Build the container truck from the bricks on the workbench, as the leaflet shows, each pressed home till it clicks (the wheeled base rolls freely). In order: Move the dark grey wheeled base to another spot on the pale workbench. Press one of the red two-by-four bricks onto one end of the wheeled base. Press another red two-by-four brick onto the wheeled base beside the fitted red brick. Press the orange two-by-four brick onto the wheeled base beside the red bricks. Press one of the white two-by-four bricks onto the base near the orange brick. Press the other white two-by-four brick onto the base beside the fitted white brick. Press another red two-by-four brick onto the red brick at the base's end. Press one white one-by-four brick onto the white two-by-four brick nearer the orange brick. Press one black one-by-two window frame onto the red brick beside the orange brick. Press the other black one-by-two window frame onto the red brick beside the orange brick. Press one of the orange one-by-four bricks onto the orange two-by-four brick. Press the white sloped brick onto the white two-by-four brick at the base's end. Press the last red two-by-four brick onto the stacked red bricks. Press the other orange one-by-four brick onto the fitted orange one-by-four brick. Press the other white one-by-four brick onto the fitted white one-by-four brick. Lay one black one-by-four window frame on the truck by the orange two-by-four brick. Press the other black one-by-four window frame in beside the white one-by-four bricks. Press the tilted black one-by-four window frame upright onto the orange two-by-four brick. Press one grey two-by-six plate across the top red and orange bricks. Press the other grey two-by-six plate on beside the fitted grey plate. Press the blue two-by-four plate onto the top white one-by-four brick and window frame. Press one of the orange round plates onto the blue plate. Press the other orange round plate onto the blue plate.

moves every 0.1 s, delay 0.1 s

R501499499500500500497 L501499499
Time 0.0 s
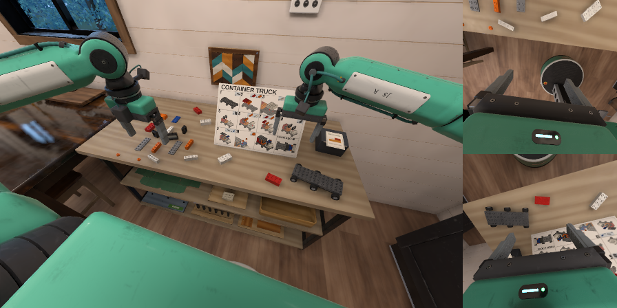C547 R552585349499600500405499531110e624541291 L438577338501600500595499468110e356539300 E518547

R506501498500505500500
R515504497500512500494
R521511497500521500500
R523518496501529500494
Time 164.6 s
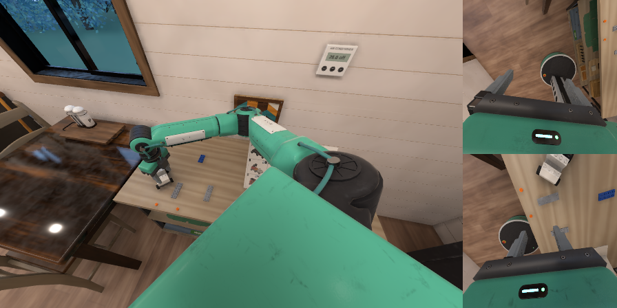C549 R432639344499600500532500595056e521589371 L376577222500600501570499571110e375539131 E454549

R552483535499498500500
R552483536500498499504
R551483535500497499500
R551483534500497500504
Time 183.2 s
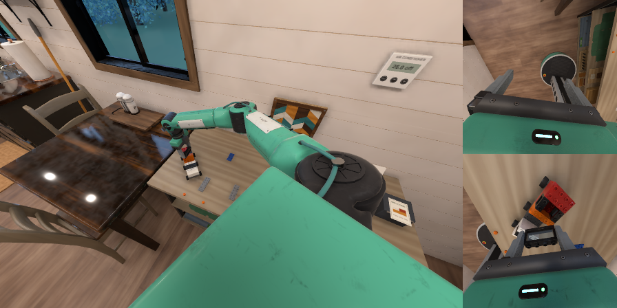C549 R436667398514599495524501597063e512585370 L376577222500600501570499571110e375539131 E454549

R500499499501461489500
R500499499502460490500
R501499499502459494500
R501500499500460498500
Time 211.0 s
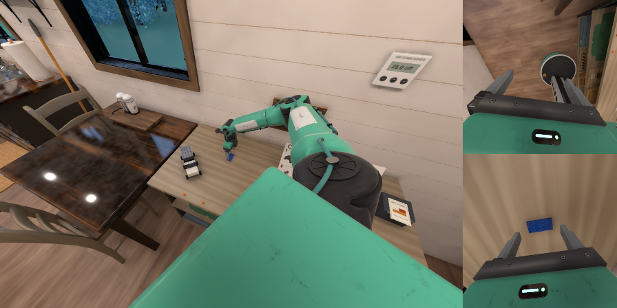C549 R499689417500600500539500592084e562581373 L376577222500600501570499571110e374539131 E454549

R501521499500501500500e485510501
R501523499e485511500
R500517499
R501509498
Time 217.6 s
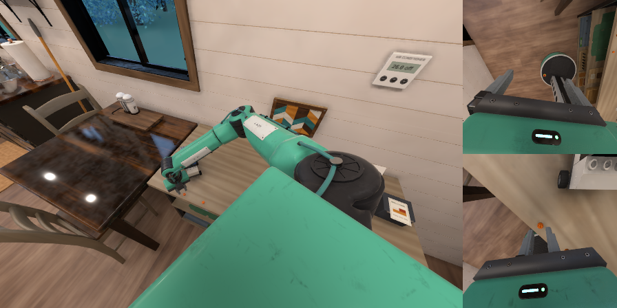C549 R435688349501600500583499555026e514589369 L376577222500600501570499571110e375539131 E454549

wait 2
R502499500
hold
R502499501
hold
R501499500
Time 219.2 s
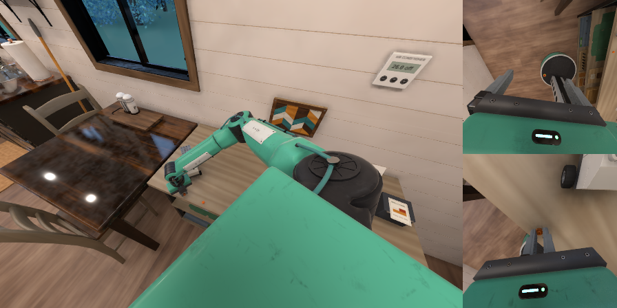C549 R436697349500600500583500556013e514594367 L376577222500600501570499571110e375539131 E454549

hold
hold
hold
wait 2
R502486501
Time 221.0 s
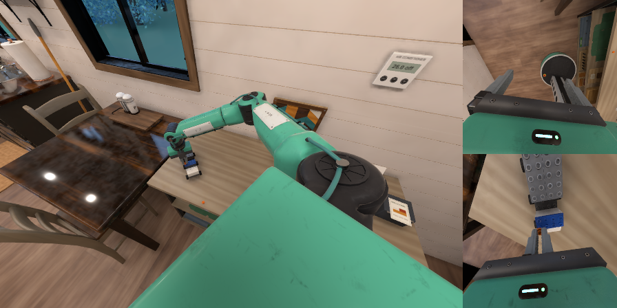C549 R437669382500600500592500539008e523579374 L376577222500600501570499571110e375539131 E454549

hold
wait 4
R501499499
hold
hold
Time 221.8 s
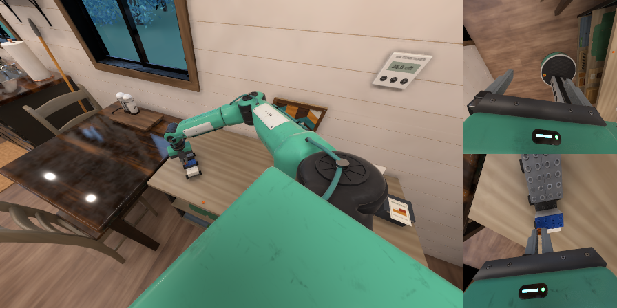C549 R437669382500600500592500538008e522579374 L376577222500600501570499571110e375539131 E454549

hold
R501503500499500500500
R502507500
R502507500499500501500
R501505500
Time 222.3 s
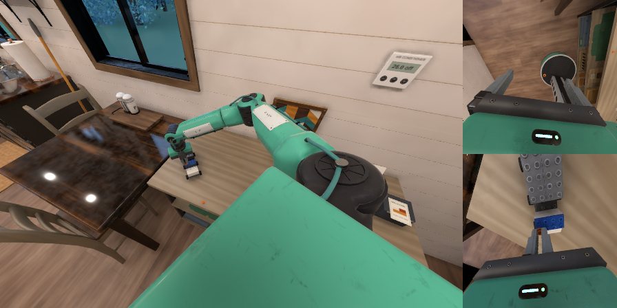C549 R437671382500600499592500538008e522580374 L376577222500600501570499571110e375539131 E454549

R501507500
R501511499
R502512499
R502512498499499499500
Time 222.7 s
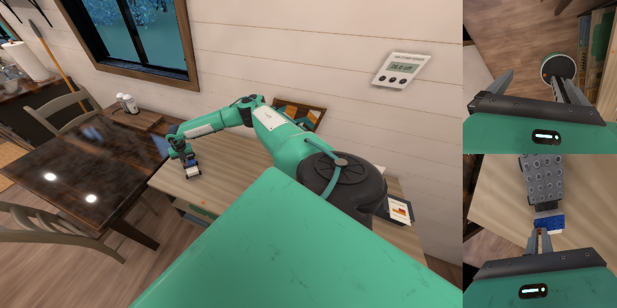C549 R436672383499600500592501538008e521581374 L376577223500600501570499571110e374539132 E454549

hold
hold
hold
hold
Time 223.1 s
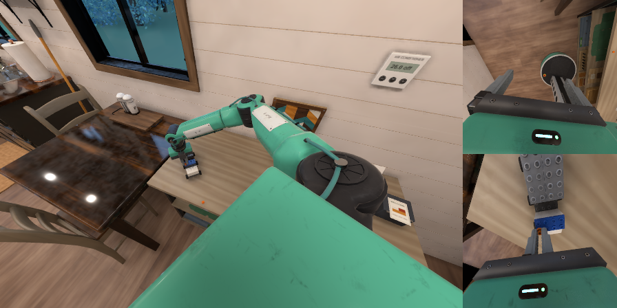C549 R436672383499600500592501539008e521581374 L375577223500600501570499571110e374539132 E454549

hold
R502508498
R502504498
R502500498
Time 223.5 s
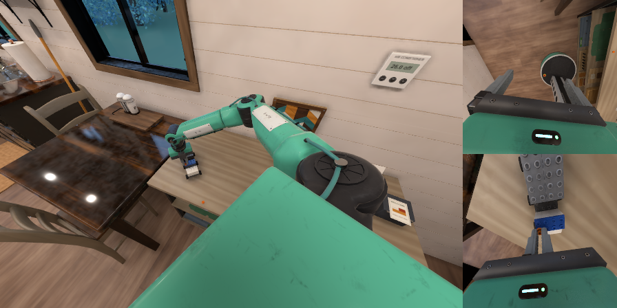C549 R436672383500600499592501539008e521581374 L376577223500600501570499571110e374539132 E454549

R501497498
R501496499
hold
hold
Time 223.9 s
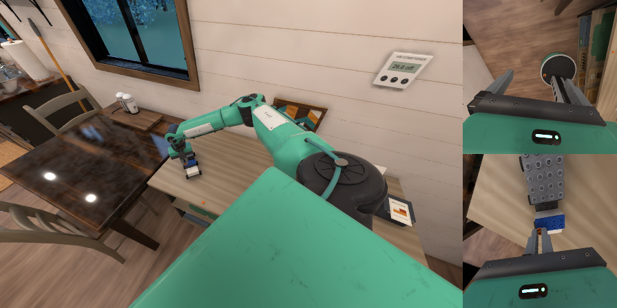C549 R437671382500600499592501539008e522580374 L376576222500600501570499571110e375539131 E454549

hold
hold
R501500500500501500500
R501502500
R501504500
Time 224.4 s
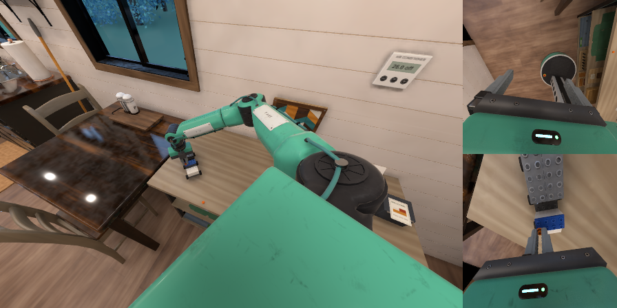C549 R437671382500600499592501539008e522580374 L376576222500600501570499571110e375539131 E454549

R501507500
R502510499
R502511498
hold
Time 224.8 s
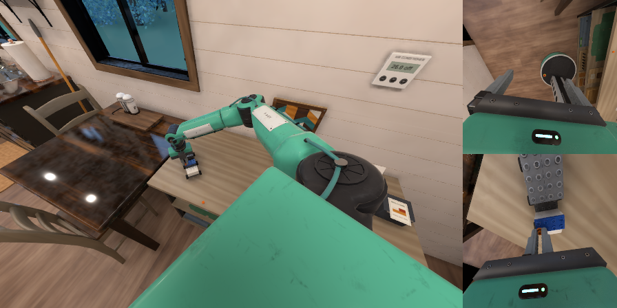C549 R436672383500600499592501538008e521581374 L376577222500600501570499571110e374539131 E454549

R502511499
hold
hold
hold
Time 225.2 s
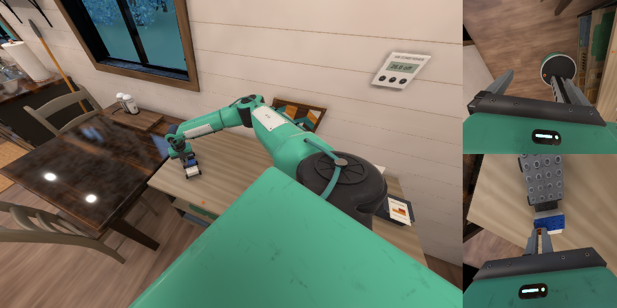C549 R436672384500600500593501538008e521581374 L375577223500600501570499571110e374539132 E454549

R503504498
R502498498e499495501
R502497499e498494501
Re500498500
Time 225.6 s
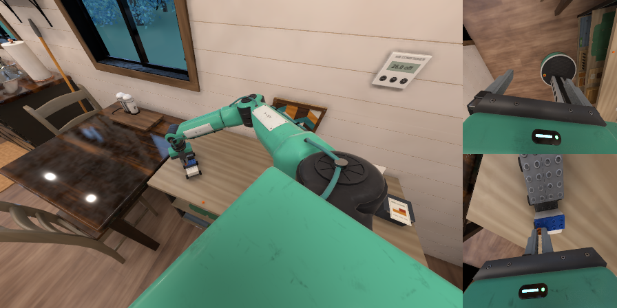C549 R437671383500600499592501538008e521580374 L376577223500600501570499571110e374539131 E454549

R502497499
hold
hold
R501500500
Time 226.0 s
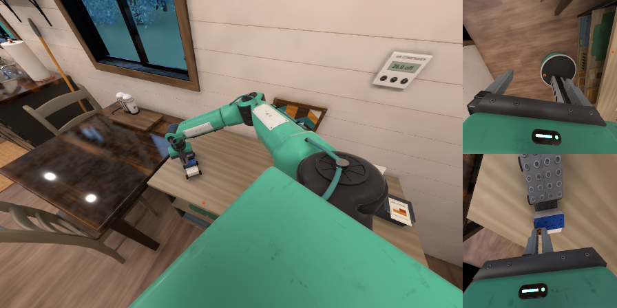C549 R437671382500600499592501538008e522579374 L376576222500600501570499571110e374539131 E454549

hold
R502500500
hold
hold
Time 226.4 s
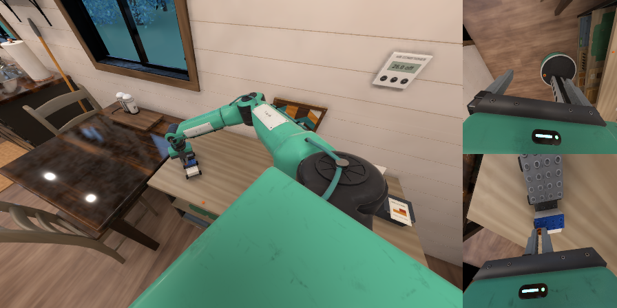C549 R437671382500600499592501538008e522579374 L376576222500600501570499571110e375539131 E454549

hold
R500500500
R500500501
R500501500
R501503500
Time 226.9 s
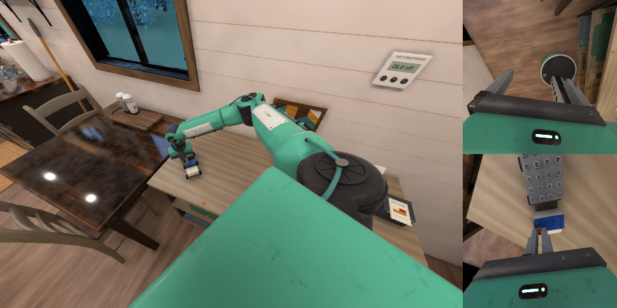C549 R437671383500600499592501538008e522579374 L376576222500600501570499571110e375539131 E454549

R501507500
R501510500
R502508499
hold
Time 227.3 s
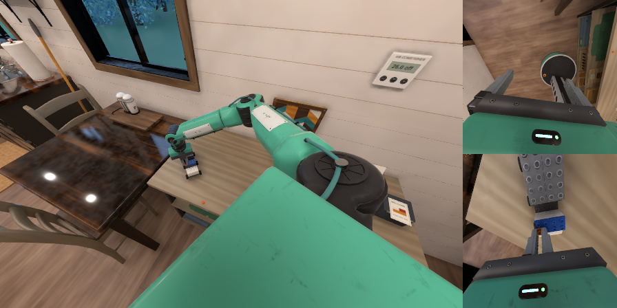C549 R436673383500600499592501538008e521580374 L376576222500600501570499571110e374539131 E454549

hold
hold
R502508499
hold
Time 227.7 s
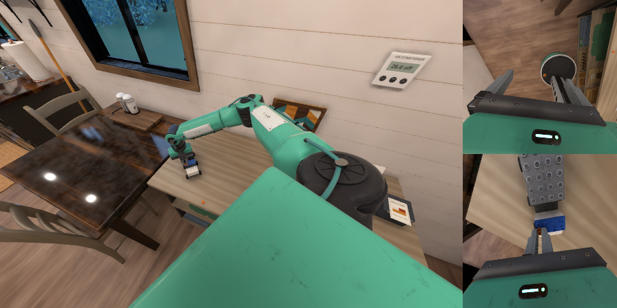C549 R436673383500600499592501538008e520580374 L376577223500600501570499571110e374539132 E454549

hold
R502504499
R502500499499499500510
hold
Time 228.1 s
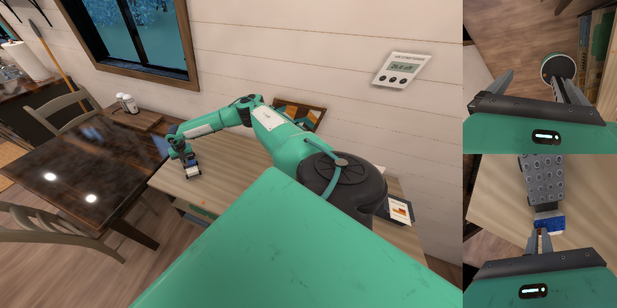C549 R436673383500600499592501538008e521580374 L376577223500600501570499571110e374539132 E454549

R502500499500500500500
hold
R501496500
R501492500
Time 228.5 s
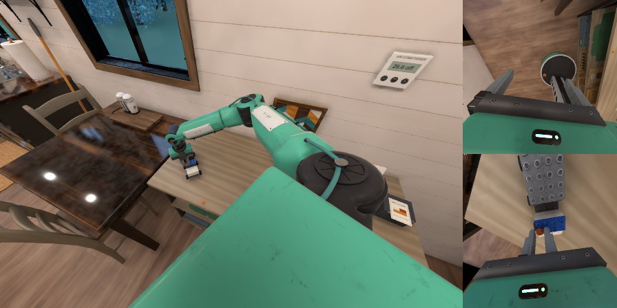C549 R437673382500600498592501539018e521580373 L376576222500600501570499571110e375539131 E454549

R501488499
R503489495500499500500
R508495488500498500505
R521504467500496500500
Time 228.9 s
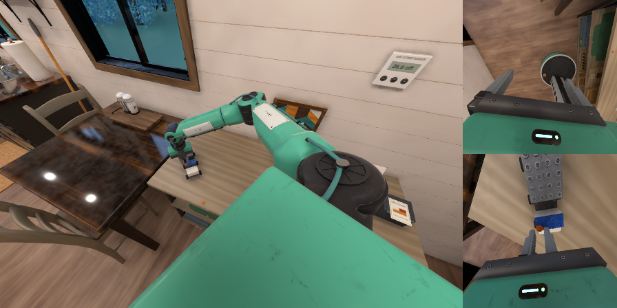C549 R437669381500600499592501540020e524578374 L376576222500600501570499571110e375539131 E454549

R532512447500494501500
R538518437501493501500
R537521439501493500500e516510499
R534525443500493500500e509513497
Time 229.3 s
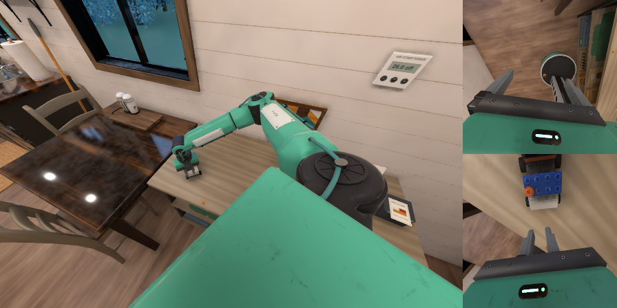C549 R449673362499600500589501546023e532580375 L376576222500600501570499571110e374539131 E454549

R530526449499494500503e506515496
R523527460499496500500e502516496
R516524474500497500500
R509514487
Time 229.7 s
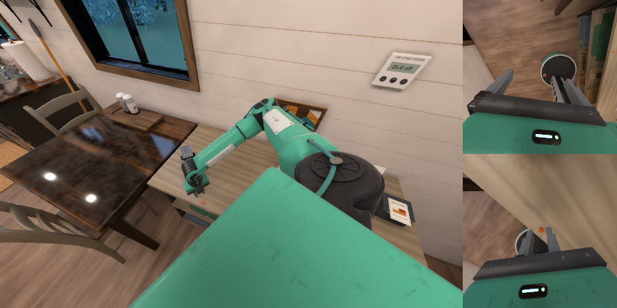C549 R461685341499600500584501554026e536586374 L376577222500600501570499571110e374539131 E454549

hold
hold
hold
hold
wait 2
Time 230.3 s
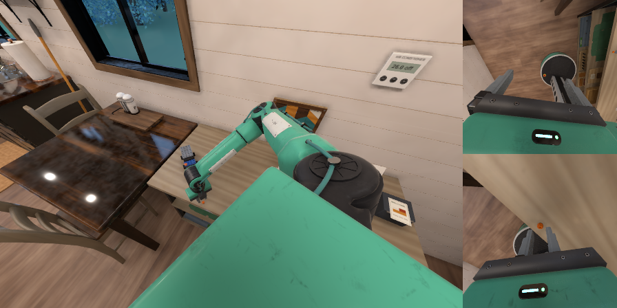C549 R463689337500600500584500555026e535588373 L376577222500600501570499571110e374539131 E454549

R502506499500500500487
R502514499
R502519499
R502520499
